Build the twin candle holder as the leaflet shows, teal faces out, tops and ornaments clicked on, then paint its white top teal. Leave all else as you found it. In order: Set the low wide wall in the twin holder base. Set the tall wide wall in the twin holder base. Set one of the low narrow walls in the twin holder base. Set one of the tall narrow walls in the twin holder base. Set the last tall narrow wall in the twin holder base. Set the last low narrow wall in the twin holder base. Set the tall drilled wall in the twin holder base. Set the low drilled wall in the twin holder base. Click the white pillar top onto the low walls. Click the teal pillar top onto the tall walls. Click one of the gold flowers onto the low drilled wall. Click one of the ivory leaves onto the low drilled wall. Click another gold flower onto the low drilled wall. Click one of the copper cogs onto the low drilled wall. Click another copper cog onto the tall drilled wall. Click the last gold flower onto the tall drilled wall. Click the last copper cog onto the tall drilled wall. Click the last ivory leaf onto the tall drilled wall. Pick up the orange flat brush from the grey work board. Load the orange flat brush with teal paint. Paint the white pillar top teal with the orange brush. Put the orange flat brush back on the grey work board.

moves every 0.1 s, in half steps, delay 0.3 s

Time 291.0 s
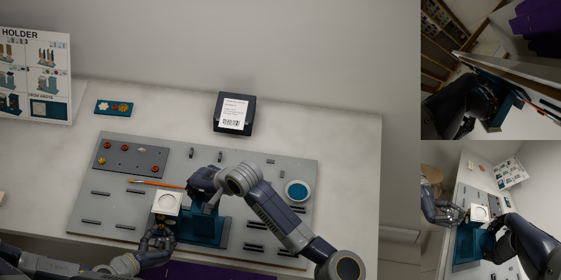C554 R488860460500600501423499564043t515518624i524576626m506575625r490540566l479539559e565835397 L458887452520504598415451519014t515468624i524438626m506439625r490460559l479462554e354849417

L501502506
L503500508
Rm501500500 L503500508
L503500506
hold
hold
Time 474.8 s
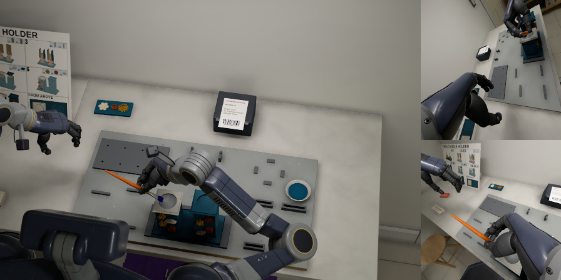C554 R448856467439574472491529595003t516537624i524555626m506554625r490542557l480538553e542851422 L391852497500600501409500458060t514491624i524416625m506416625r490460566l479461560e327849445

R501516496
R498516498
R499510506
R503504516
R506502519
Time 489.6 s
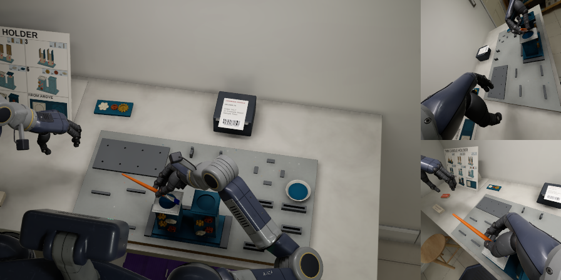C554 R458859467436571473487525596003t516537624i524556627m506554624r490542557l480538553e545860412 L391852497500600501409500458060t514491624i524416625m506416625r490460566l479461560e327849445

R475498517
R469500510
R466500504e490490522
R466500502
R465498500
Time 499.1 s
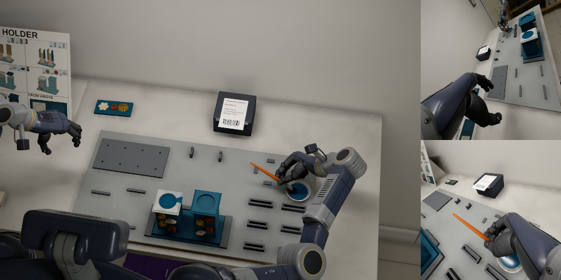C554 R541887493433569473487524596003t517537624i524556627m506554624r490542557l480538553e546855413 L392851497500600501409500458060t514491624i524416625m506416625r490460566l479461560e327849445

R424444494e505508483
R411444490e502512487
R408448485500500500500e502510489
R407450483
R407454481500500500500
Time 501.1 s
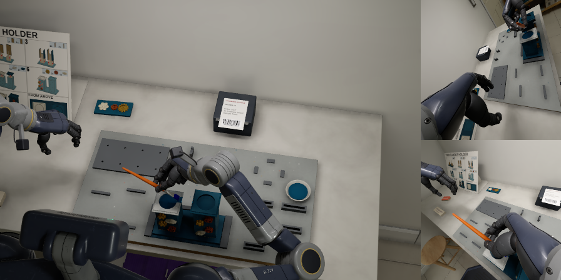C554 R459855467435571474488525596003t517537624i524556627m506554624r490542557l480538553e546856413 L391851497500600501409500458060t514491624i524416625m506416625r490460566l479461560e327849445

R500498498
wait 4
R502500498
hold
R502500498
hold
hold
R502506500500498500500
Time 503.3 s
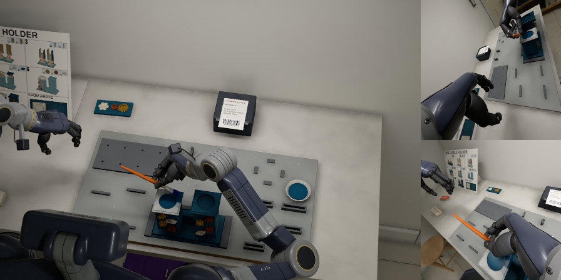C554 R457859474435571473486524596003t517537624i524556627m506554624r490542557l480538553e543859415 L391852497500600501409500458060t514491624i524416625m506416625r490460566l479461560e327849445

R466500502
R467498496
R475498484
R483498473
R490498467
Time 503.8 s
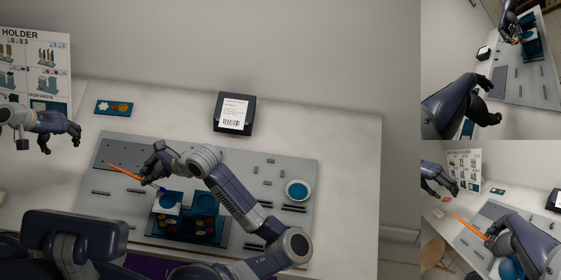C554 R448859475436571473486524596003t517537624i524556627m506554624r490542557l480538553e540856422 L391852497500600501409500458060t514491624i524416625m506416625r490460566l479461560e327849445

R496494470
R512490479500500502500
R530488488
R555492490e522500465
R569496489
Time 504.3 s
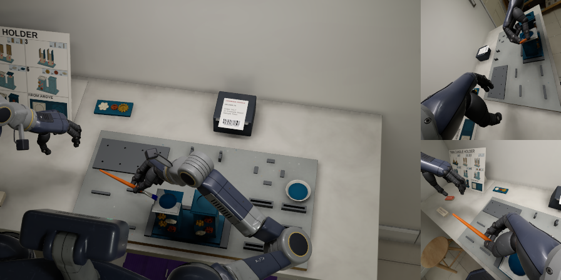C554 R444858469435571473486524596003t517537624i524556627m506554624r490542557l480538553e539857422 L391851497500600501409500458060t514491624i524416625m506416625r490460566l479461560e327849445

R555500490
R533504492
R513508495
R499512494
R494508481
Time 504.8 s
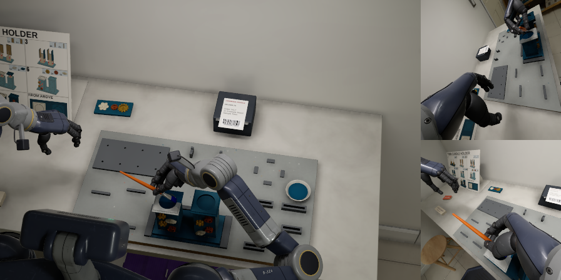C554 R458858467435571473486523596003t517537624i524556627m506554624r490542557l480538553e545859413 L392851497500600501409500458060t514491624i524416625m506416625r490460566l479461560e327849445

R492502469
R486500468
R479500475
R471500487
R467500498e494484523
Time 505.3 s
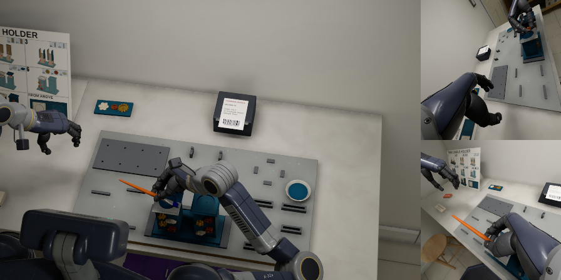C554 R457859462435571473486523596003t517537624i524556627m506554624r490542557l480538553e545861409 L391852497500600501409500458060t514491624i524416625m506416625r490460566l479461560e327849445

R466498502e491484528
R466498504
R467500506
R469500510
R479498518
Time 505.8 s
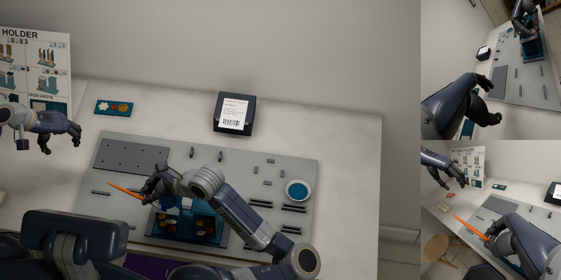C554 R449859461435571473486524596003t517537624i524556627m506554624r490542557l480538553e544859414 L391852497500600501409500458060t514491624i524416625m506416625r490460566l479461560e327849445

R491498526
R500500531
R504498530
R504486520
R503474506
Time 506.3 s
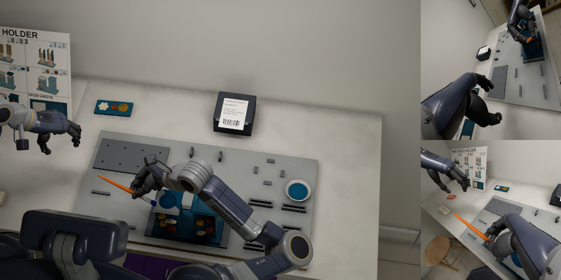C554 R443859466435571473486524596003t517537624i524556627m506554624r490542557l480538553e540858421 L391852497500600501409500458060t514491624i524416625m506416625r490460566l479461560e327849445

R502480498
hold
hold
hold
R517502515e505496495
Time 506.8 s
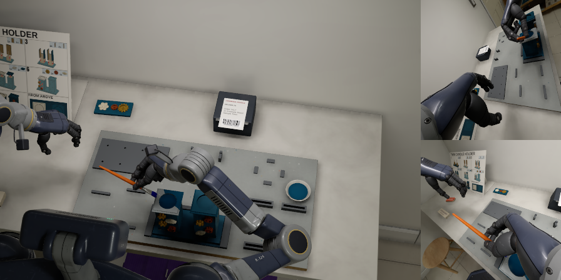C554 R444856470435571473486524596003t517537624i524556627m506554624r490542557l480538553e539855424 L391852497500600501409500458060t514491624i524416625m506416625r490460566l479461560e327849445

R530506529
R527510523
R513512514
R499512506
R487510498500502500500
R482504489
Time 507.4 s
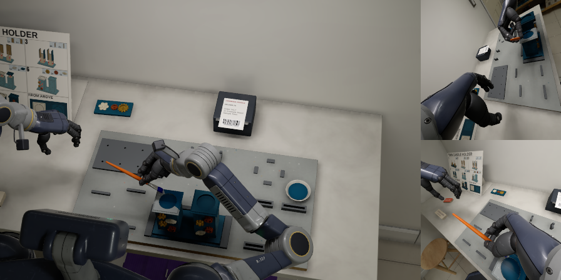C554 R448857475435571473486524596003t517537624i524556627m506554624r490542557l480538553e540856422 L391852497500600501409500458060t514491624i524416625m506416625r490460566l479461560e327849445

R479500477500500500500
R484500468
R492498467
R503492473
R517486481
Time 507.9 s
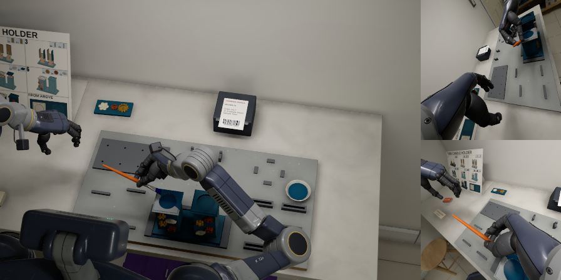C554 R445859473435571473487524596003t517537624i524556627m506554624r490542557l480538553e539857423 L391852497500600501409500458060t514491624i524416625m506416625r490460566l479461560e327849445

R541488478e523500469
R562494472e531508447
R560498474
R545502479
R522508488
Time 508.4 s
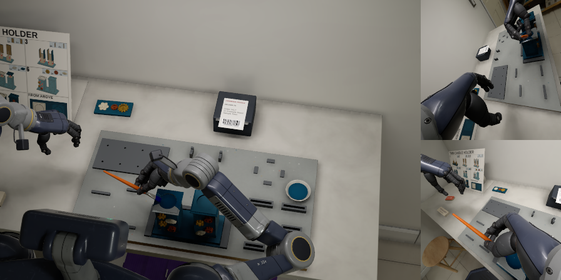C554 R448857467435571473487524596003t517537624i524556627m506554624r490542557l480538553e542857418 L391852497500600501409500458060t514491624i524416625m506416625r490460566l479461560e327849445

R503512493
R490508490
R482504481
R473500485
R467500496
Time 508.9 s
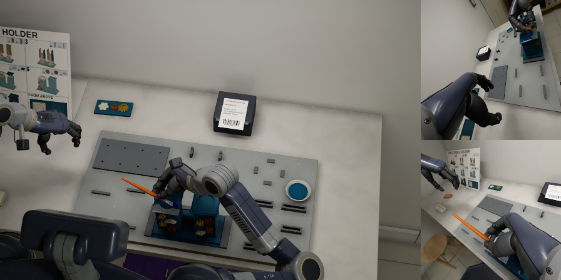C554 R458859463434571473486524596003t517537624i524556627m506554624r490542557l480538553e545861409 L391852497500600501409500458060t514491624i524416625m506416625r490460566l479461560e327849445

R464500503
R464500505
R465498507e491488528
R467498508
R477500517
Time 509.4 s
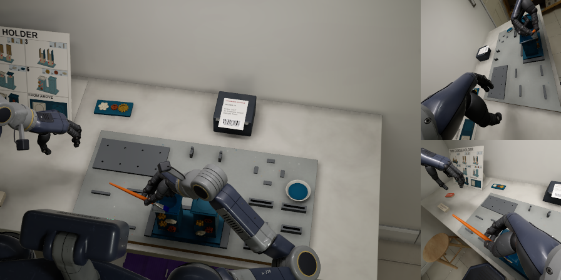C554 R451859461435571473486524596003t517537624i524556627m506554624r490542557l480538553e543861413 L391851497500600501409500458060t514491624i524416625m506416625r490460566l479461560e327849445

R489500527
R500500531
R506496531
R504484520
R503476506
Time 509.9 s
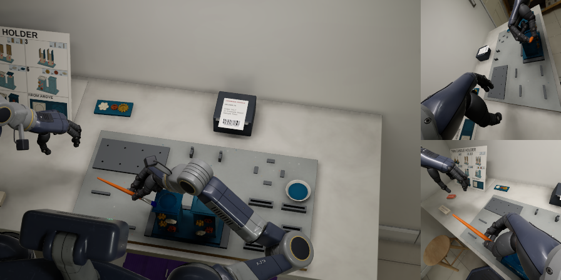C554 R443859465435571473486524596003t517537624i524556627m506554624r490542557l480538553e540858421 L391851497500600501409500458060t514491624i524416625m506416625r490460566l479461560e327849445

R502482500
R500492498
hold
hold
R502496500504492499500
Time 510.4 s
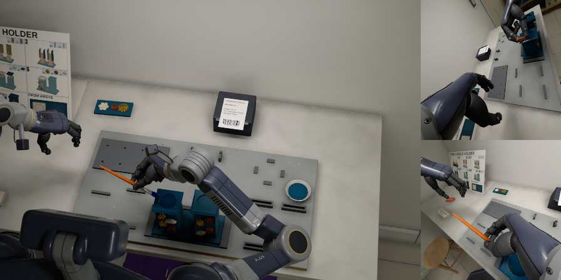C554 R444856470435571473486524596003t517537624i524556627m506554624r490542557l480538553e539855423 L391852497500600501409500458060t514491624i524416625m506416625r490460566l479461560e327849445

R500494502508482500500
R499492506510474500500
R500490508512468500500e492494512
R501490508514464499500
R501490508514464499500
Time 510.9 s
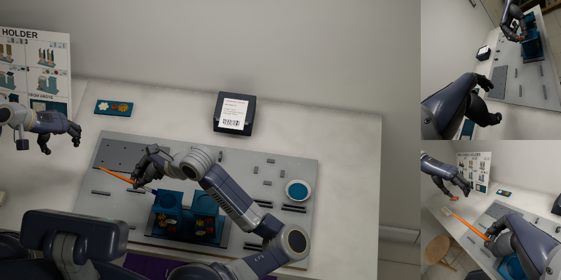C554 R444855471437572470478520595003t517537624i524556627m506554624r490542557l480538553e538856424 L391851497500600501409500458060t514491624i524416625m506416625r490460566l479461560e327849445

R500490508514466497500
R500490508514466497500
R500492508514464499500
R500492510514464499500
R500492510514464499500
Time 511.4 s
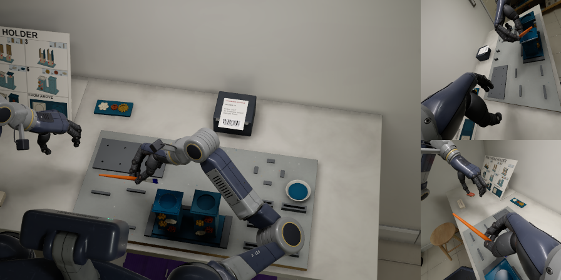C554 R444853473450577461448510585003t517537624i524556627m506554624r490542557l480538553e535854428 L391852497500600501409500458060t514491624i524416625m506416625r490460566l479461560e327849445

R500492510514464499500
R500492510514464499500
R500494510514466497500e477474527
R502496510514466497500
R502496510514464499500
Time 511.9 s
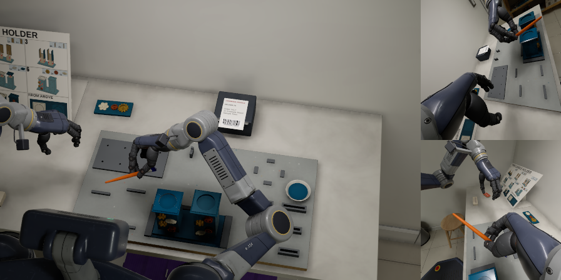C554 R445851477465583456422500562003t517537624i524556627m506554624r490542557l480538553e528852435 L391852497500600501409500458060t514491624i524416625m506416625r490460566l479461560e327849445

R500496512514464499500
R500498512514464499500
R500500512514464497500
R502502510514464497500
R502504510514464499500
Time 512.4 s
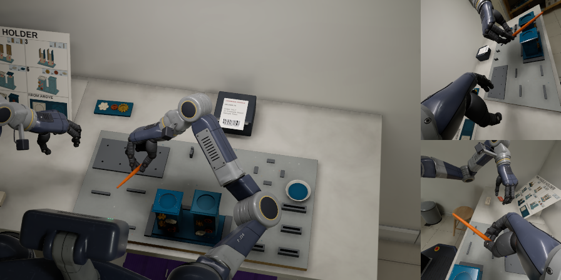C554 R445850480481589458405495532003t517537624i524556627m506554624r490542557l480538553e521846442 L391852497500600501409500458060t514491624i524416625m506416625r490460566l479461560e327849445

R502504510514466499500
R500506510514466497500
R500508510514464497500e466470517
R502510510514464499500
R504508509514464499500
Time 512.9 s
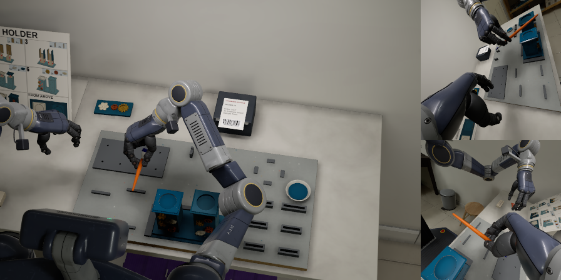C554 R446852484495594466400494498003t517537624i524556627m506554624r490542557l480538553e512841447 L391852497500600501409500458060t514491624i524416625m506416625r490460566l479461560e327849445

R501510508514464497500
R501512508514464497500
R501514508514464499500
R503516507514466499500e477478506
R503518506514466499500e485472505
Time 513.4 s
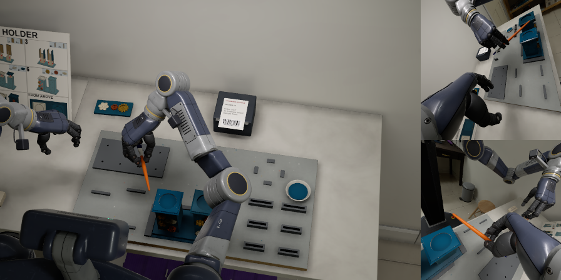C554 R446855488506598479407498464003t517537624i524556627m506554624r490542557l480538553e503834451 L391852497500600501409500458060t514491624i524416625m506416625r490460566l479461560e327849445

R503518506514464499500e482470503 Le500498500
R501520504514464499500e482472503
R503520506514464499500e480482504
R503522506514464499500e484490501
R503526504514464497500
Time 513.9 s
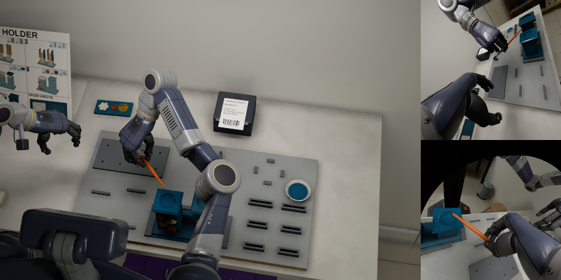C554 R447860491511599495424505435003t517537624i524556627m506554624r490542557l480538553e497828452 L391852497500600501409500458060t514491624i524416625m506416625r490460566l479461560e327849445

R505528503514466497500
R503530504514466499500
R503534504514464499500
R505538503514464499500
R505544503514464499500
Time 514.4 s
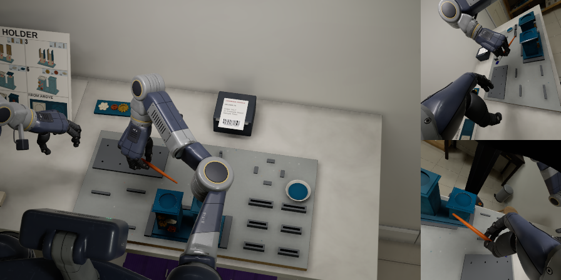C554 R447867494511599512450516415003t517537624i524556627m506554624r490542557l480538553e494826453 L391852497500600501409500458060t514491624i524416625m506416625r490460566l479461560e327849445

R505552503514466499500
R503564504512470498500e506522497
R504572501510474498500e504526499
R504562499506484499500e500528500
R502544498502494502500e502522498
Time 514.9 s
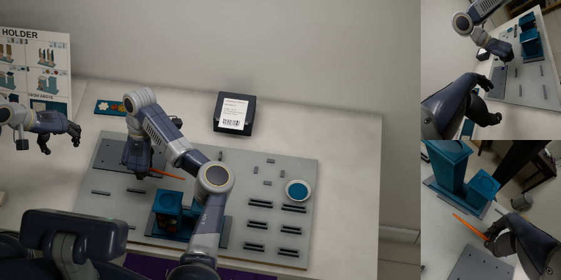C554 R447880497505596527481528406003t517537624i524556627m506554624r490542557l480538553e495831452 L391852497500600501409500458060t514491624i524416625m506416625r490460566l479461560e327849445

R502522498
R502506498
R502498498500500500500
hold
hold
